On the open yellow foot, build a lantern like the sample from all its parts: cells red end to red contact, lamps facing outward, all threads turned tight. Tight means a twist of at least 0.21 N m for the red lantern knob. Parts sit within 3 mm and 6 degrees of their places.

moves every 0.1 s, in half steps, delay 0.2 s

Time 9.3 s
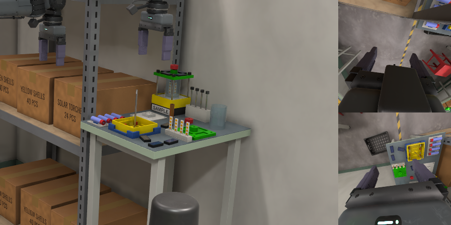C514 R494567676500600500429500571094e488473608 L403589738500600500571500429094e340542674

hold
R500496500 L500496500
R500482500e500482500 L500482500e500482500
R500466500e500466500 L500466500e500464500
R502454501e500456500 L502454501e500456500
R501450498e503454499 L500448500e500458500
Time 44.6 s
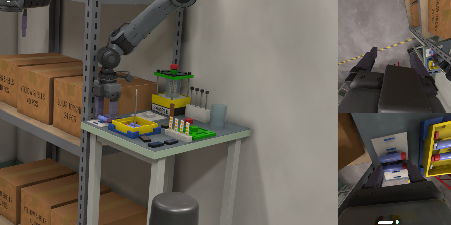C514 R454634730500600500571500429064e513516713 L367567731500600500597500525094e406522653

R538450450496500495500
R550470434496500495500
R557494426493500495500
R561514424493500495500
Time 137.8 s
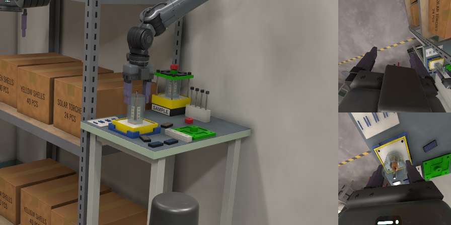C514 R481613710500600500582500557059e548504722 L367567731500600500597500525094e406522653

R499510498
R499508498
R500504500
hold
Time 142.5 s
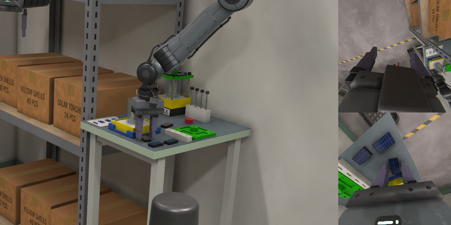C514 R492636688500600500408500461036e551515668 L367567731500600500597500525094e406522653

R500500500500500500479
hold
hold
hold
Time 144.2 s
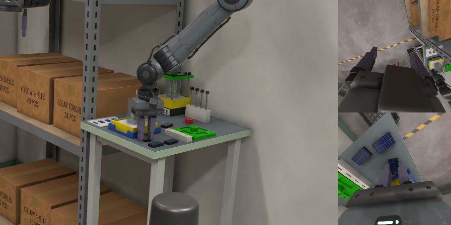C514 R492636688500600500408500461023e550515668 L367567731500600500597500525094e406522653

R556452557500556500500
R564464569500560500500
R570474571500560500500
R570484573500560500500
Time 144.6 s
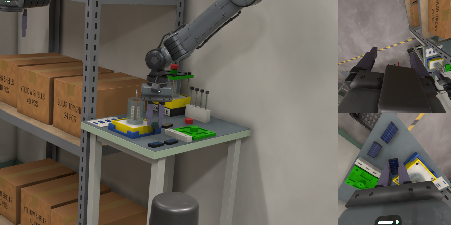C514 R500625696500600500400500493023e558510662 L367567731500600500597500525094e406522653

R573496574500562500500
R570510573501564497500
R563524565501562497500e462524514
R541534544500548500500
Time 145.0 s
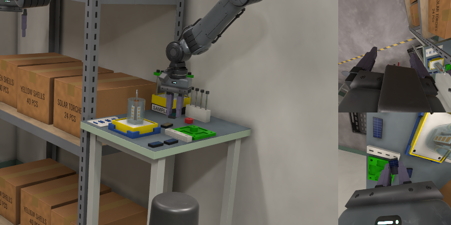C514 R516621712499600500408500539023e555510655 L367567731500600500597500525094e406522653

R522538523500530500500
R508524507502514499500
hold
R500500500500500500500
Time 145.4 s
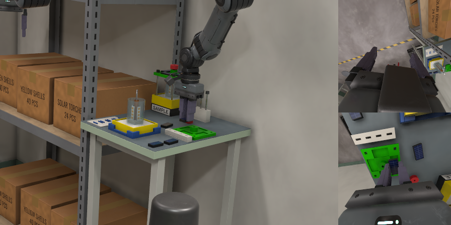C514 R525628722500600500428500570023e547514659 L367567731500600500597500525094e406522653

hold
hold
hold
R500502500497500493500
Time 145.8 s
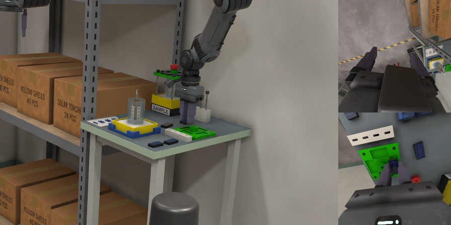C514 R525629722500600500429500571023e547515659 L367567731500600500597500525094e406522653

R497506499496500487500
R494508501495500485500
R497510499496500487500
R500510500497500490500
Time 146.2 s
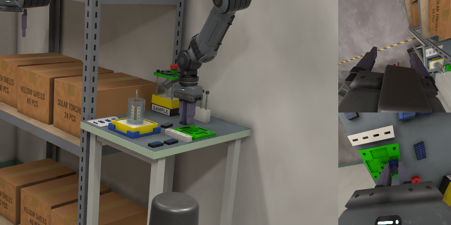C514 R525630722505600498430505571023e546515661 L367567731500600500597500525094e406522653

R503508501497500495500
R507508501
R505508502
R503508501
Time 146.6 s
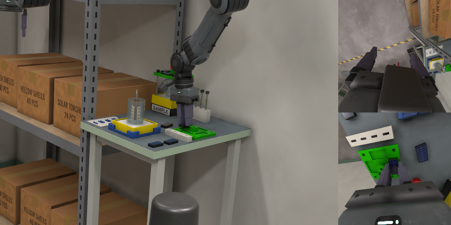C514 R525632722513599496430512571023e545516664 L367567731500600500597500525094e406522653

R497506499
R493504499
R493502499502498504500
R497504499505498511500
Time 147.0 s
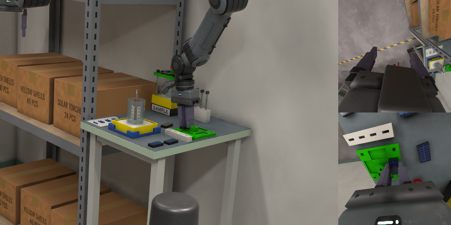C514 R526633723513599495430512571023e545517665 L367567731500600500597500525094e406522653

R502504499505500515500
R502504499505500515500
R500504500503500510500
hold
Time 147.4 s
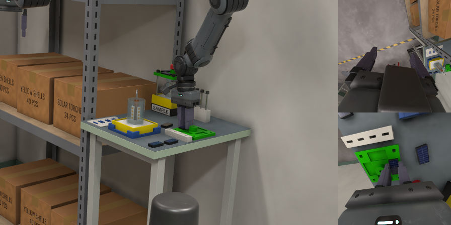C514 R525634722506600498429506570023e545516664 L367567731500600500597500525094e406522653

hold
R500500500500500500510
R500500500501500502504
hold
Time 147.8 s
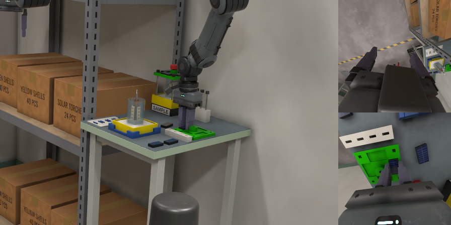C514 R525635722502600499429502570023e545516663 L367567731500600500597500525094e406522653

hold
hold
hold
hold
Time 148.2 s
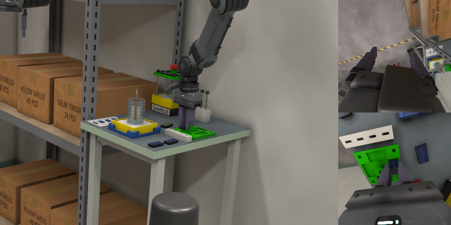C514 R525635722501600500429501570023e545516663 L367567731500600500597500525094e406522653

hold
hold
R500478500499502498500
R498456501499508498500
R491444504500528500500
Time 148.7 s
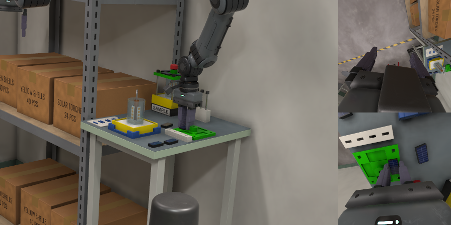C514 R525634722501600499429501571027e545516663 L367567731500600500597500525094e406522653

R482444509501550502531
R472464516501568502500e448508470
R466486521500578500500
R460506524502582499500
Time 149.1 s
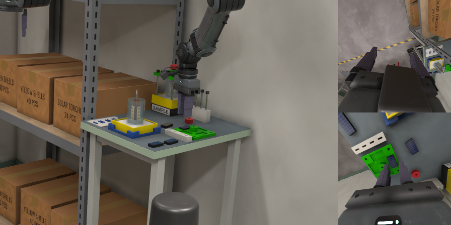C514 R522622724501600499451501587027e542515654 L367567731500600500597500525094e406522653

R458520523502582499500
R461530521500580500500
R467532523500576500500e440512527
R477526516502562499500
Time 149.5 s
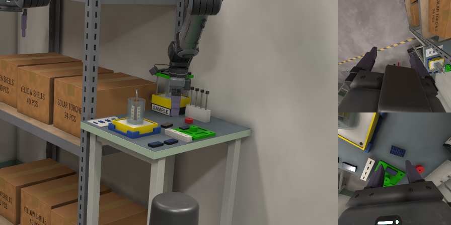C514 R514625729500600499512501599058e526519654 L367567731500600500597500525094e406522653

R488518508502542499500
R496510500500522500500
hold
hold
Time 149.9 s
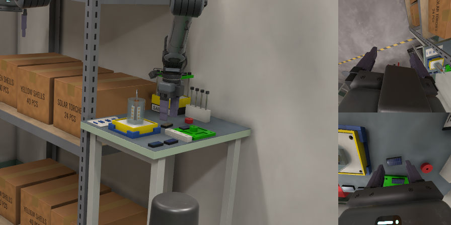C514 R509630731500600500551500586058e515521659 L367567731500600500597500525094e406522653

hold
hold
R500516500
R500528500500498500500
R501528502
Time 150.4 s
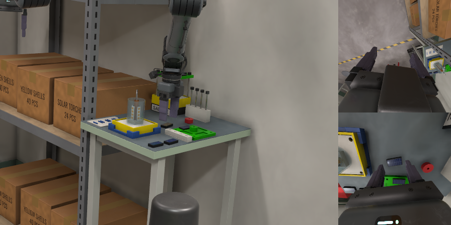C514 R509630731500600500552500585058e515521659 L367567731500600500597500525094e406522653

R501522502
R500512500
hold
R500500500
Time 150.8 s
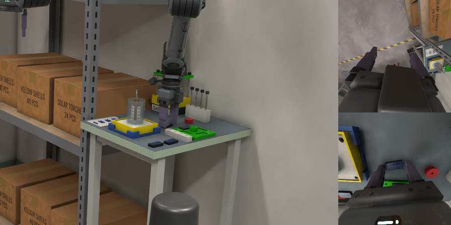C514 R509636731500600500551500586058e514522663 L367567731500600500597500525094e406522653

R500500500500500500479
hold
hold
hold
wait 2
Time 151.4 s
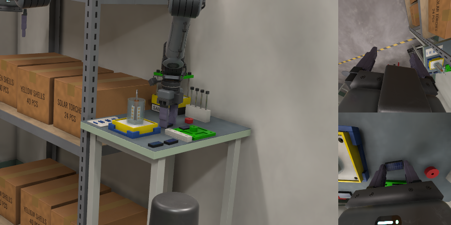C514 R509636731500600500551500586046e514522663 L367567731500600500597500525094e406522653

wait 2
R510472497500480500500
R523442493500458500500
R548438484500436500500e566484453
R567446479500418500500
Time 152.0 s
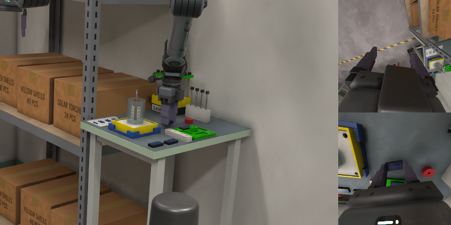C514 R511632731500600500542500591045e516521662 L367567731500600500597500525094e406522653

R582462476500410500500
R582480476500410500500
R578502478500410500500
R571520481498416501500e590480526
